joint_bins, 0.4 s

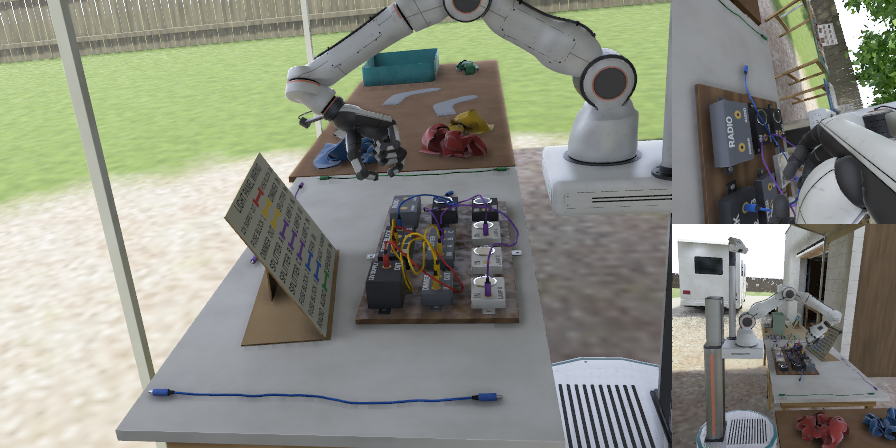R joints -3 49 70 -50 137 86, 561 56 160, -28 42 -86, -82 -57 -1, 10, tips 24 44 155, 25 90 156, 9 61 105, -14 57 94, -30 56 85. Torso joints 586. Base. Camera 318 1668 687, 21 -91 -36, -98 -18 -11

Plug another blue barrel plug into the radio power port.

144 97 161 135 100 188 18 128 128 128 128 128 128 128 128 128 128 128 128 128 128 128 128 128 128 128
